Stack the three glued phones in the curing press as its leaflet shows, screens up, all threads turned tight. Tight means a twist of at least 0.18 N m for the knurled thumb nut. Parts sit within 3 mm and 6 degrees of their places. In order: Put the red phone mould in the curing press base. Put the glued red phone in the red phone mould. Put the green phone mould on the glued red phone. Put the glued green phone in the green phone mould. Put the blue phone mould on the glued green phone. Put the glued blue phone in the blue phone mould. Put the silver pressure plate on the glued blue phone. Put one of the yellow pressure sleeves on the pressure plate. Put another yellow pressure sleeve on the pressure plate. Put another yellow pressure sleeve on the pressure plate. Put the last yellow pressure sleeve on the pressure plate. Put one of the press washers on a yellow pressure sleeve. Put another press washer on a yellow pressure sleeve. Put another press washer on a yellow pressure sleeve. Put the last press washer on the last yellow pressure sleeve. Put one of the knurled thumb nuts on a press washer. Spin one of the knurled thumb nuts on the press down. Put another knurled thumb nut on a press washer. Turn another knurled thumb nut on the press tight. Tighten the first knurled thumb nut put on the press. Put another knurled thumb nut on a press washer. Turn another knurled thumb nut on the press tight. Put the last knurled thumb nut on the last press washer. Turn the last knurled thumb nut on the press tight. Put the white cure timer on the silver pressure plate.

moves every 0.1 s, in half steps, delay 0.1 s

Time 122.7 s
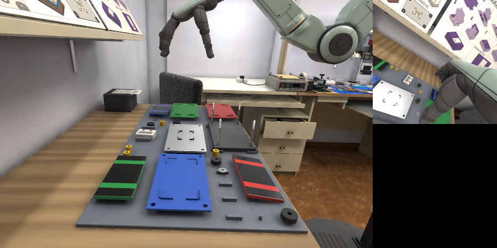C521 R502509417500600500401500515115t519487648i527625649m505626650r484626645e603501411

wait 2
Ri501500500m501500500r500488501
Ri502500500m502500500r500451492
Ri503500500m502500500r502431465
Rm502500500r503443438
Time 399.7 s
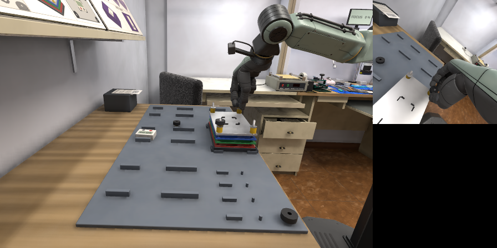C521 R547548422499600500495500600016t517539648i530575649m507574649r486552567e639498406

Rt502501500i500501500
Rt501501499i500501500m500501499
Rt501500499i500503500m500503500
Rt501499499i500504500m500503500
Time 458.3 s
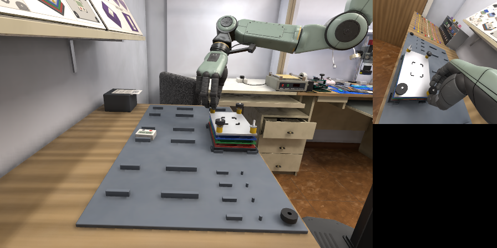C521 R525548423499600500451499413023t519534648i531576650m508577650r487549579e616492422

Rt500502499i499497499m500499499
R500500500t502518494i498490496m500493496r500500498
R501500501t504534488i497485494m499487494r500500496
R501500501t505541482i497480492m499483492
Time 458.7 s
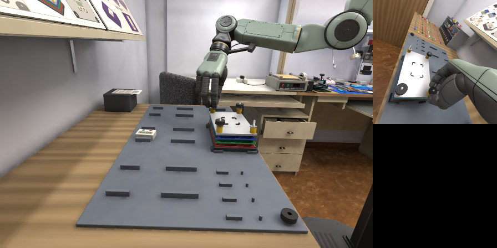C521 R525548423500600500452500412018t519536648i531573650m508573649r487549579e615492422

Rt506539483r500500497
R501500499r500500497
Rt506535485m499485493r500500497
Rt507538483i495479492m499484492r500501497
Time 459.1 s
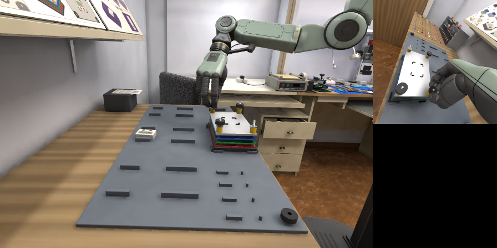C521 R525548423500600500452500412014t518539648i532573650m508572649r487549574e615492422

Rr500501497
R501500499501512499500t507537484r500501497
R501500499501526499500r500501497
R501500499500538500500
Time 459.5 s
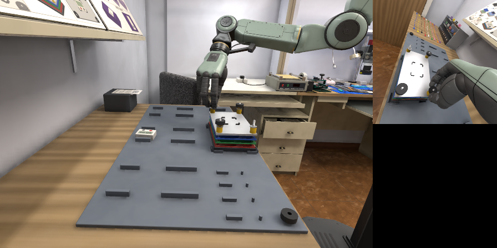C521 R525548423500600500451500413015t518539648i531573650m507572649r487550571e616492421

R501500499500546500500
R501500499501548501500t509536485i496481493m500484493r500501499
R499500499501550501500t510532488i497484494m500486494
R499500499501550501500t511533487i497484493m499485493
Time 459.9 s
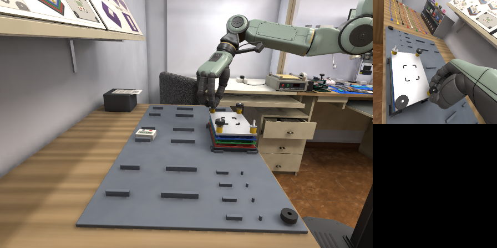C521 R526548423501600500424500435014t515539648i531571650m508573649r487551568e625495417

R500500500501548501500t512533487m499484493
R500500500500538500500t513533487i496486494
R499500501500526500500t513532487i496485494
R499500501501520501500
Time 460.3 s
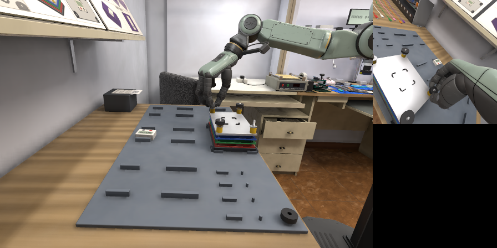C521 R526548423500600500407500464013t514540648i532570649m508573649r487551568e634497413

R500500500501516501500t513532487
R500500500500516500500
R500500500500516500500
R500500500500518500500t514532487
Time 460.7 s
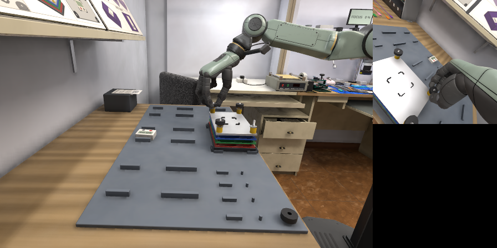C521 R526548423500600500403500475013t515540648i532570649m508573649r487551568e637498412

R500500500500518500500
R500500500500516500500
R500500500500516500500
R500500500500516500500
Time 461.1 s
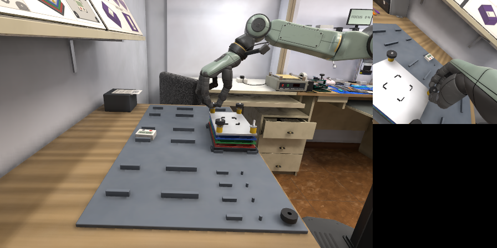C521 R526548423500600500401500489013t518539648i532570649m508573649r487551568e639498411

R500500500500518500500
R500500500501528499500
R500500500500494500500
hold
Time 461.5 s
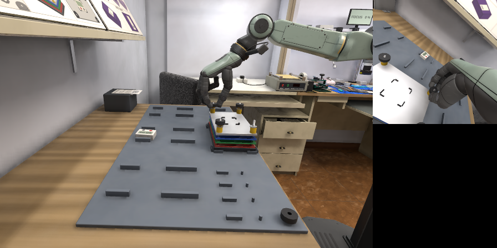C521 R526548423500600500400500501013t518539648i532570649m508573649r487551568e640498410

hold
hold
hold
hold
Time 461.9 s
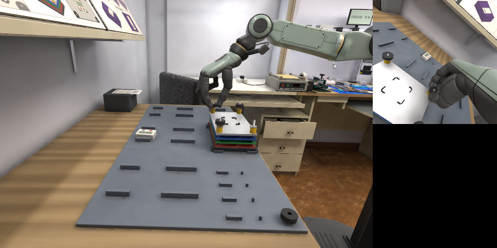C521 R526548423500600500400500495013t519539648i532570649m508573649r487551568e639498411

R500500500500516500500
R500500500500532500500
R500500500500538500500
R500500500500536500500t514532487m499483492
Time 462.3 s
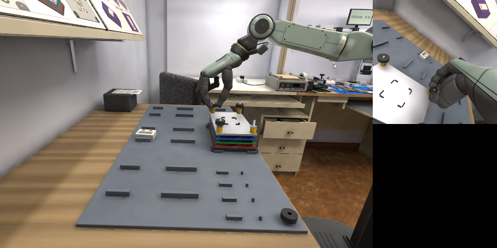C521 R526548423500600500400500507013t517540648i532570649m508573650r487551568e641498410

R499500501500522500500
hold
R500498503
Rt518532487i496487495
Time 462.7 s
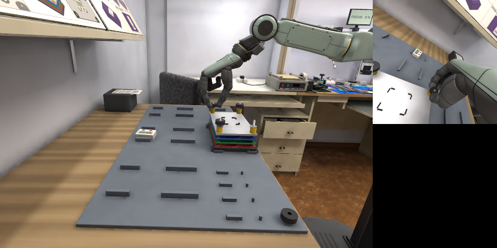C521 R526548422500600500403500522013t515540648i532569649m509574650r487551568e641498409

Rt514524492i497490497m498486494
Rt505508498i499497499m499495498
Rt500499500i500500499m501500500
Ri500501500m501500500
R500500503t501500500i500501500m501500500
Rt501500500i499501500m500501500
Rt501498500i499503500m500503500
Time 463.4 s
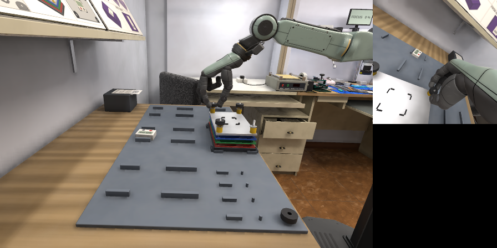C521 R525548423500600500403500523017t514537648i533570649m510576650r487551568e641498409

Rt503495500i500508500m499506500r500499503
Rt504495500i499509500m499505499r500498507
Rt503498500i498508500m499501499r500497508
Ri499502501m499498500r500499507
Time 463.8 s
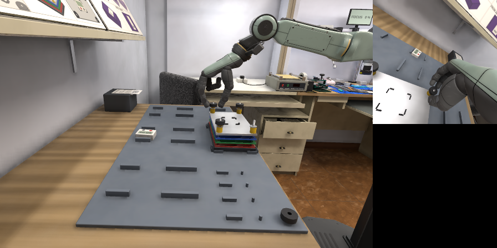C521 R526548423500600500403500523029t518532648i532579649m509582650r487549573e641498409

Rt501501500r500500505
Ri500498500r500500503
R501498499t501500501
R503484491500498500500r500500501
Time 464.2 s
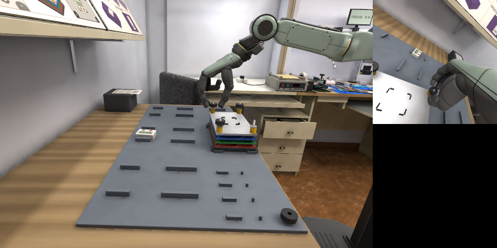C521 R526548423500600500403500523028t519533648i531580650m508580650r487549579e641498409

R504468481500494500500t501498500i500501500m500501500
R507462454500484500500
R512468429500476500500t500499500i500501500
R518478410500470500500
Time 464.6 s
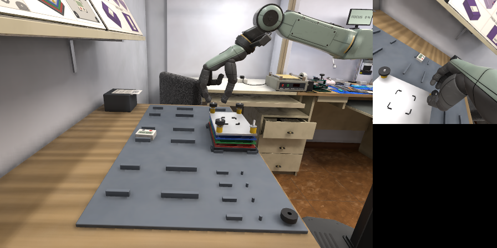C521 R527542415499600500401500515030t520532648i531580650m508580650r487549580e642498409

R519488400500466500500
R519496397499464499500
R519502397499464499500
R519506395499464499500
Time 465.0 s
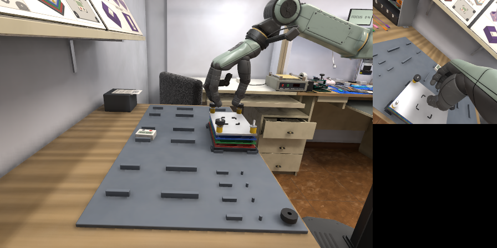C521 R531539394500600500401500489030t519532649i531580650m508580650r487549580e645499408

R519508395499464499500
R518510396497464500500
R518514396497466500500
R519516395499466499500
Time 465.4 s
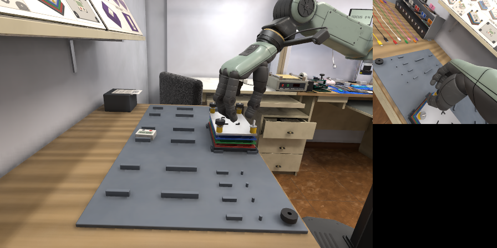C521 R536541371500600501407500463030t519532649i531580650m508580650r487549580e645499407

R519518397499464499500
R519520397497464500500
R519520397497466500500
R519522397497466500500
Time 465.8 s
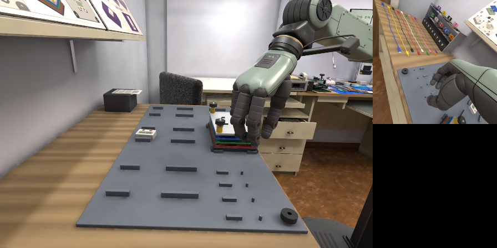C521 R541545348500600501420501440030t519532649i531580650m508580650r487549580e641498404

R518524399497466500500
R515526408499468499500
R513526419499472499500
R508524442497480500500
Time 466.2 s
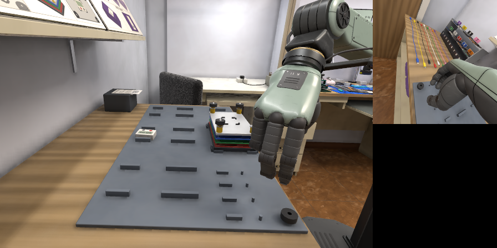C521 R545551327500600501437501422030t519532649i531580650m508580650r487549580e634497398

R506522464497488500500
R504514484
hold
hold
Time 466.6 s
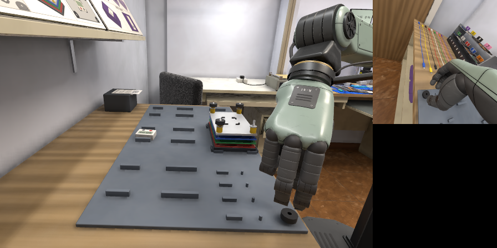C521 R546554320500600500444501417030t519532649i531580650m508580650r487549580e630496395

hold
hold
R500516500500498500500
R501530499
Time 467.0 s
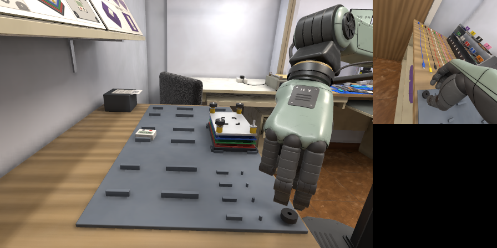C521 R546554320500600500444500417030t519532649i531580650m508580650r487549580e630496395

R501532499
R501530499
R500526500
R500522500
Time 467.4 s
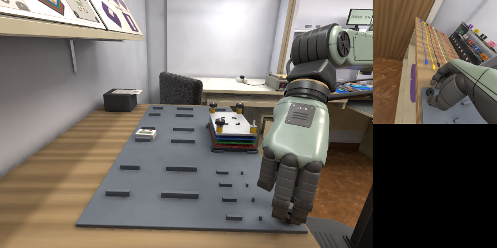C521 R546562320501600500445500417030t519532649i531580650m508580650r487549580e630496394

R500518500
R500514500
hold
hold
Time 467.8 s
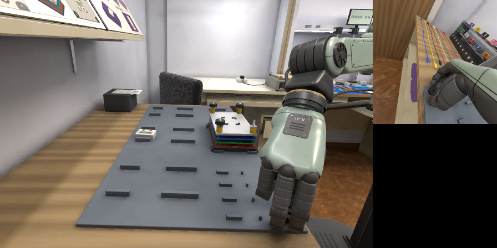C521 R546565319501600500444500417030t519532649i531580650m508580650r487549580e629496394

Rt500502500i500499500m500498500
Rt500506500i500495500m500495500
Rm500495500
Rt500505500i500495500m500495500
Rt500505500i500495500m500495500
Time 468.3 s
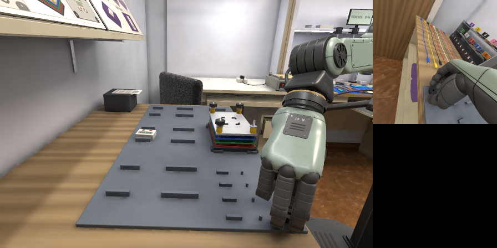C521 R546566320500600500444500417021t519536649i531576650m508576650r487549580e630496394

Rt500499500i499500500m500495500
Rt500503499i499498499m500499499
Rt501509497i499496498m500498498r500500498
Rt501512497i500495499m500497498r500500496
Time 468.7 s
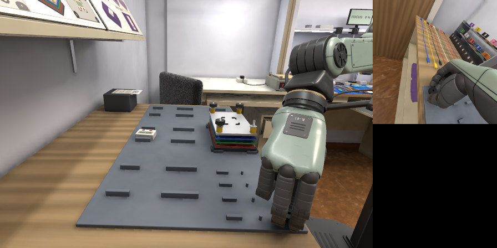C521 R546565320500600500444500417019t519536649i531575650m508573650r487549580e630496394

hold
Rt501509498r500500497
Rr500500497
Rr500500497
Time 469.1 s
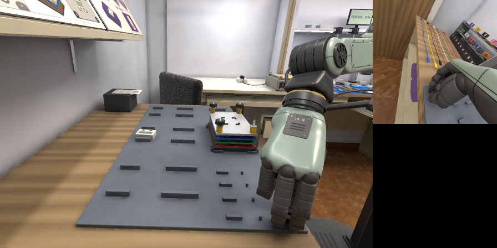C521 R546566320500600500444500417017t520538649i531575650m508573650r487549575e630496394

Rr500501497
Rt500509498r500501497
hold
Rr500501497
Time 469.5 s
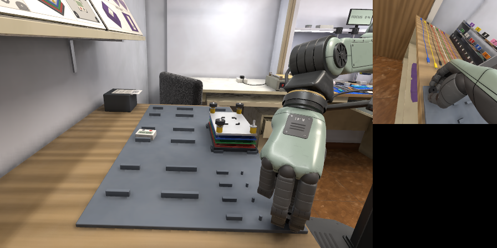C521 R546566320500600500444500417017t520538649i531575650m508573650r487549572e630496394

hold
hold
Ri499494498r500501498
hold
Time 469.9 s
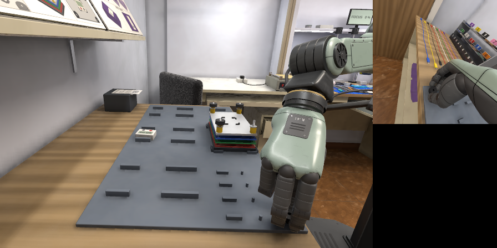C521 R546566320500600500444500417017t519538649i531575650m508573650r487551568e630496394

hold
hold
R500490503
R500476508499498501500
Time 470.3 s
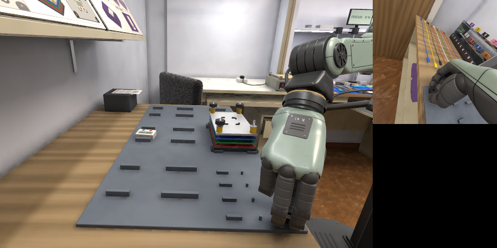C521 R546565320500600500444500417017t519538649i531574650m508573650r487551567e630496394

R499466521499494501500t501510497
R501460534500490500500m500496498
R502456551500484500500t502511497m500495498
R501458566500480500500t502512497i498493498
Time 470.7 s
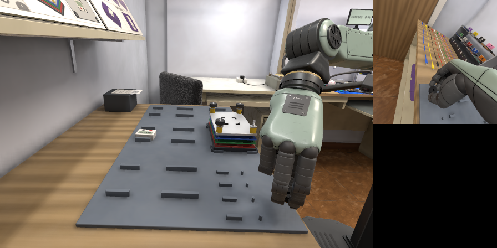C521 R546559324500600499448499415017t519538649i531575650m508573650r487551567e632496397

R501458581501478499500
R502460589501476499500
R502466592500474497500
R502470595500472497500
